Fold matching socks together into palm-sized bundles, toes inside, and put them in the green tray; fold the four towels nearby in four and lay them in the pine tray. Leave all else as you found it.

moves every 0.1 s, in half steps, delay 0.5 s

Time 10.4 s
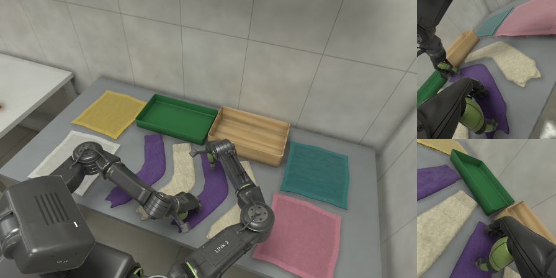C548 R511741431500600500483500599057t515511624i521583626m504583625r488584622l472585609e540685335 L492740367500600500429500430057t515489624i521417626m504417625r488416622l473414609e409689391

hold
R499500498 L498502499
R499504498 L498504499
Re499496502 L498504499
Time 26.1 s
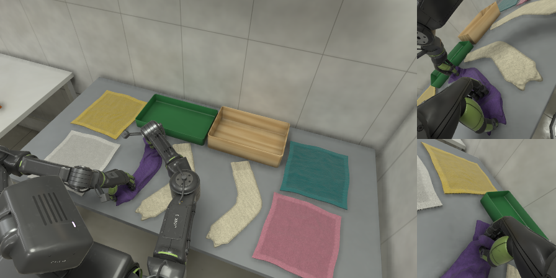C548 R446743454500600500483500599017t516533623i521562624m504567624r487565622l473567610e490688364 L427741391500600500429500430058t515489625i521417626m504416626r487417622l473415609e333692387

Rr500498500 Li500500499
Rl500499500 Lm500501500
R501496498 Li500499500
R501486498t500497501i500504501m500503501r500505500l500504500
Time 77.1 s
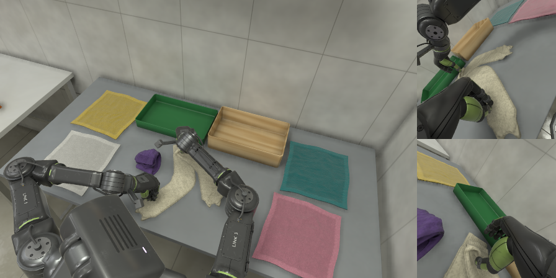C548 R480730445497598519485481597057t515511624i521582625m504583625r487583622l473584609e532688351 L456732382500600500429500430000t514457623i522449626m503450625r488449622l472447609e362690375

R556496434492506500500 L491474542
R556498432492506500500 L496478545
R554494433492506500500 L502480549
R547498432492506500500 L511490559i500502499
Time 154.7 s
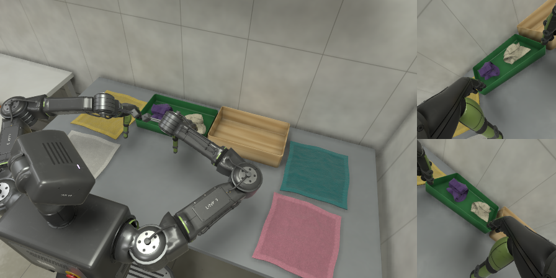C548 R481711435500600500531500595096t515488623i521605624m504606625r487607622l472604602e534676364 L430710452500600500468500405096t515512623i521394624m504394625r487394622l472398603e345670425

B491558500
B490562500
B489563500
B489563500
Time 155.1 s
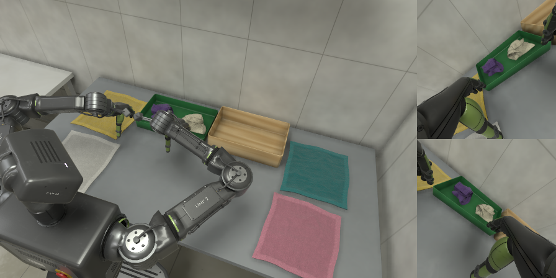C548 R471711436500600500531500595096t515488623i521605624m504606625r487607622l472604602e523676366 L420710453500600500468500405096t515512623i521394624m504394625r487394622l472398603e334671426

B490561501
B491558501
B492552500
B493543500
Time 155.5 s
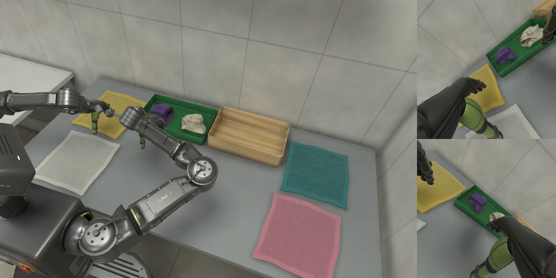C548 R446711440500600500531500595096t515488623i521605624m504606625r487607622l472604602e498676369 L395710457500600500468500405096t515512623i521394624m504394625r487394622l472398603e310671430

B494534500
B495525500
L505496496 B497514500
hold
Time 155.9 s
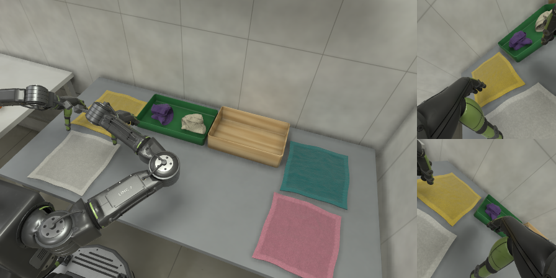C548 R418711444500600500531500595096t515488623i521605624m504606625r487607622l472604602e471676373 L367710461500600500469500405096t515512623i521394624m504394625r487394622l472398603e283671434

hold
hold
hold
hold
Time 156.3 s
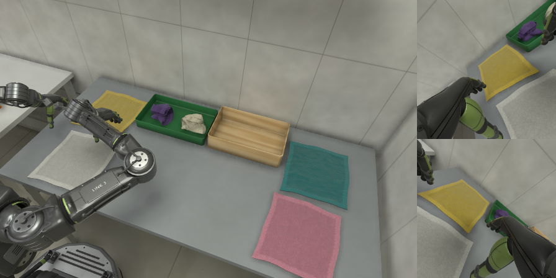C548 R402711446500600500531500595096t515488623i521605624m504606625r487607622l472604602e456676375 L351710463500600500468500405096t515512623i521394624m504394625r487394622l472398603e267671436

hold
hold
hold
hold
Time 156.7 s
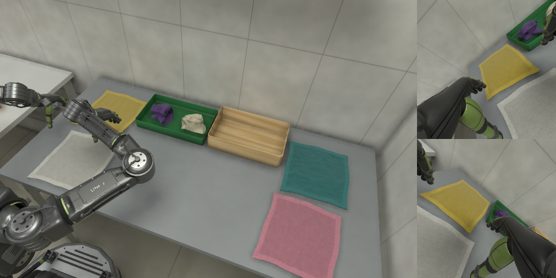C548 R402711446500600500531500595096t515488623i521605624m504606625r487607622l472604602e454676376 L351710463500600500468500405096t515512623i521394624m504394625r487394622l472398603e266670436

hold
hold
hold
hold
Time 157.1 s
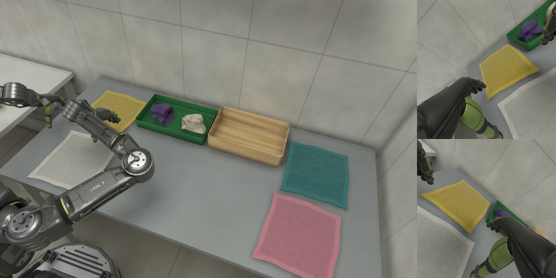C548 R401711446500600500531500595096t515488623i521605624m504606625r487607622l472604602e454676376 L350710463500600500469500405096t515512623i521394624m504394625r487394622l472398603e266671436

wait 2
R492506479t500504501i500497501m500498500r500497500l500498501 L494506479t500496501i500503501m500502500r500502500l500503502
R485516463t500517501i500484501m500488500r500488500l500491505 L487516462t500483502i500517502m500512500r500511500l500511505
R483522455i500485501l500491505 L485522454t500484501
R483524455t500513500i500488500m500488500r500489499l500489505 L485524454502500499500t500487500i500513500m500512500r500511500l500509504
R484528459t500505500i500491500m500488500r500489500l500489503 L486528458t500491499i500510499m500512500r500511500l500508502
R485532463500500500500t500506500i500496500m500489500r500489500 L487530460i500503500m500511500r500511500l500506501
R486534465i500496500m500495500r500495500 L487534462500500500500i500504500m500505500r500504500
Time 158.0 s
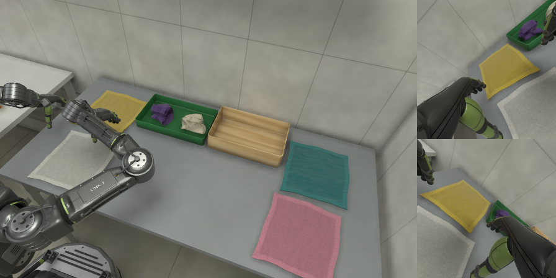C548 R401712445500600500531500595096t515488623i521605624m504606625r487606622l472604603e455677375 L350710462500600500468500405096t515511623i521394624m504394625r487394622l472398604e265671436

R486536465502500499500t500502500i500501500m500501500r500496500 L488536464t500498500m500499500r500504500
R487540468t500508500i500496500m500499500 L491540467t500494500i500505500m500499500
R490544474t500501500i500498500m500497500e501518498 L492542473t500500501i500501500e500512500
R493544481t500507500i500497500m500497500 L492544479502500499500t500495500i500503500m500503500e498522501
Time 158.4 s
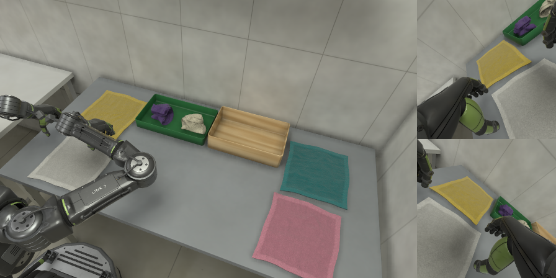C548 R397718435500600501531499595069t515505624i521588626m504591625r487592622l472590609e456680373 L347716452500600501468501405068t515494624i521413625m504409625r487408622l472411609e262673435

R496544485t500498500i500500499 L494544485t500502500i500499500m500503500
R495542489t500498500 L497540488500500500500
R497540490i500501500 L497538490
R498530492 L498530492
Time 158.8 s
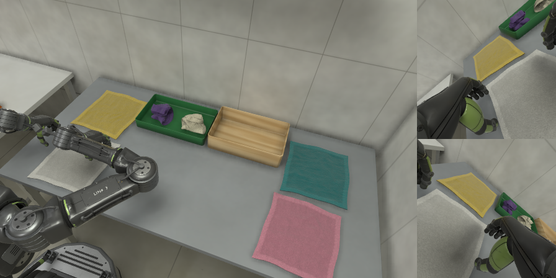C548 R394726428500600502531498595060t515510624i521585626m504586625r487584622l472585610e457684372 L344725445501600501468501405059t515489624i521417625m504413625r487415622l472414609e260677435

R498526494 L498526494
R499520496 L499520496
R499516498 L499514496
L499506498
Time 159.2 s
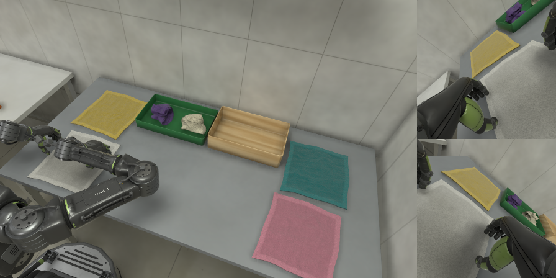C548 R393736425500600502531498595055t515513624i521582625m504583625r487584622l472585610e457689372 L343735442501600502469502405056t515488624i521418625m504416625r487416622l472414609e260682435

R499504498
hold
L499502498
Rt500506500i500495500m500495500r500495500l500496500 Lt500495500i500505500m500505500r500505500l500505500
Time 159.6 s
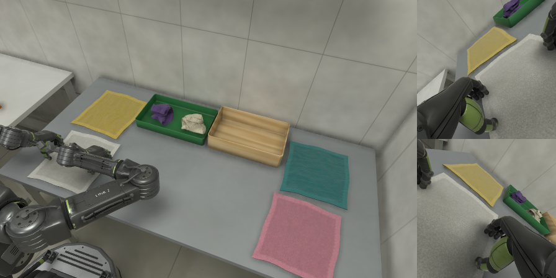C548 R393742424500600502531498595057t515511624i521583625m504583625r487584622l472585610e457692371 L343741441501600502469502405057t515489624i521417625m504417625r487416622l472414609e260686436

L499504498
Ri500495500m500495500r500495500l500496500 Li500505500m500505500r500505500
Rt500505500i500495500m500495500r500495500l500497500 Lt500495500i500505500m500505500r500505500l500504500
Rt500505500i500495500m500495500r500495500l500496500 Li500505500m500505500r500506500l500504500
Ri500495500m500495500r500495500 Lt500496500i500505500m500505500r500506500l500504500
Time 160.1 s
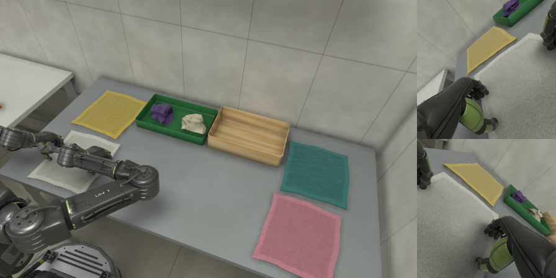C548 R393743424500600502531498595057t515511624i521583625m504583625r487584622l472585610e457693371 L343742441501600502469502405057t515489624i521417625m504417625r487416622l472415609e260686436

Ri500495500m500495500r500494500l500496500 Lt500496500i500505500m500505500r500506500l500504500
Rt500505500i500494500m500495500r500494500l500496500 Lt500495500i500505500m500505500r500506500l500504500
Ri500494500m500496500r500494500l500496500 Li500505500m500505500r500506500l500505500
Rt501500500i500494500m500496500r500494500l500496500 Lt500495500i500505500m500505500r500506500l500505500
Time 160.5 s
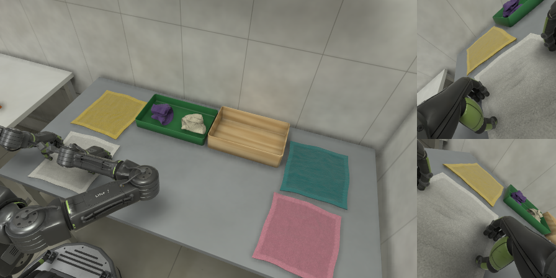C548 R393743424500600502531498595048t515514624i521577626m504577625r487577622l472580610e457693371 L343742441501600502469502405048t515485624i521423625m504423625r487423622l472421609e261686436

Rt500499500i500494500m500496500r500494500l500495500 Lt500495500i500505500m500505500r500506499l500505500
Ri500494500m500496500r500494500l500495500 Lt500495500i500506500m500505500r500506499l500505500
Ri500494499m500496500r500494500l501495500 Lt500495500i500506500m500505500r500506500l500505500
Ri500493499m500496500r500494500l501494500 Lt501494500i500506500m500505500l500506500
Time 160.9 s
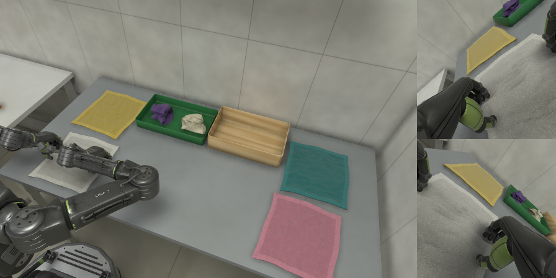C548 R393743424500600502531498595039t515517624i521571626m504571625r487570622l472575610e457693371 L343742441501600502469502405039t515483624i521429625m504428625r487431622l472426609e261686436

Rm500496500r500494500l500494500 Lt501494500i500506500m500505500r500505500l500506500
Ri500496500m500496500r500494500l500494500 Lt500494500i500506500m500505500r500506500l500506500
Ri500496500m500496500r500494500l500494500 Lt500494500i500506500m500505500r500506500l501506500
Ri500496500r500494499l500494500 Lt500493499i500507499m500505500r500505500l501506500
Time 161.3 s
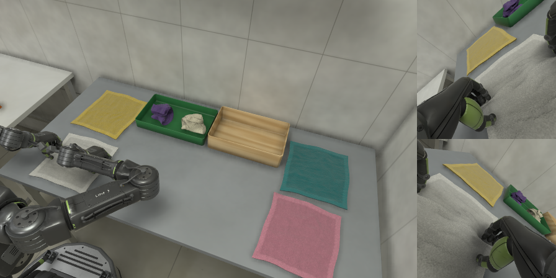C548 R393743424500600502531498595034t515517624i521564626m504566625r487563622l472569610e457693371 L343741441501600502469502405030t514479624i521435626m504434625r487438621l472432609e261686436

Ri500495500m500496501r500494499l500494500 Lt500493499i500507499m500505500r500506500l500506500
Ri500495500r500494500l500494500 Lt500493499i500506499m500505500r500506500l500506500
Ri500495500m500496500l500494500 Lt500494500i500505500m500505500l500506500
Ri500495500m500495500l500494499 Lt500496500i500505499m500505500l500505500
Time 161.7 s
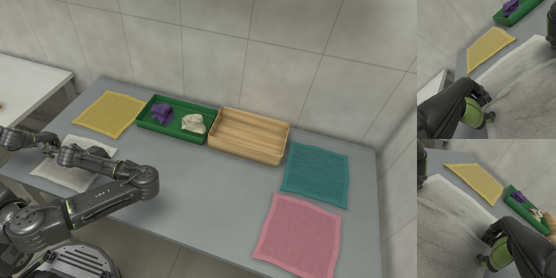C548 R393743424500600502531498595028t515517624i521559625m504561625r487555622l472562610e457693371 L343741441501600502469502405019t515475625i521441626m504440625r487444622l472440609e261686436

Ri500495499 Lt500499500i500505499m500505500
Ri500495498m500496500 Lm500506500
Ri500496499m500496500 Lt501489498i500505499m501502499
Rm500496500 Lt502475493i499511496m501504497
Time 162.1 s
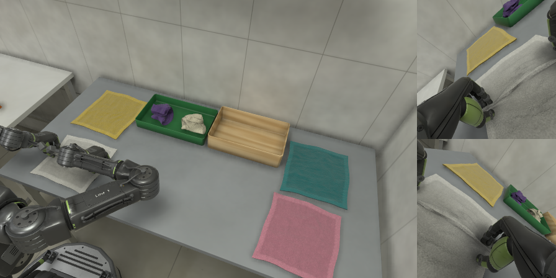C548 R393743424500600502531498595023t515517624i521554626m504557625r487548622l472555610e457693371 L343741441501600502469502405009t515470624i521448626m504446625r487451622l472447610e261686436

Rm500496501 Lt504464486i498518492m501507495
Rt501519497i499496498m500499499 Lt504462483i497520490m501509494
Rt503532492i498490495m500496497 Lt504463483i496521490m501510495
Rt504541487i498485493m501494496 Li498521490
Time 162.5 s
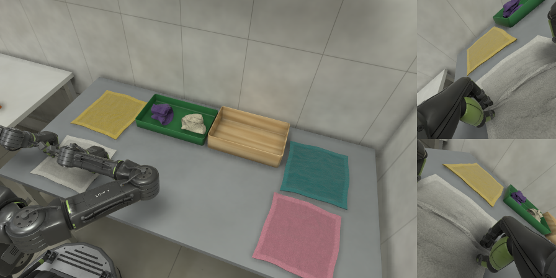C548 R393743424500600502531498595018t515517624i521548624m504551625r487547622l472550609e457693371 L343741441501600502469502405006t515472625i521451625m504450626r487453622l472451610e261686436

Ri499485492m501493496
Rt504533488i500483492m501492497 Lt504463483m499510495
Rt504533487m500491496 L498506499
Rt503533486
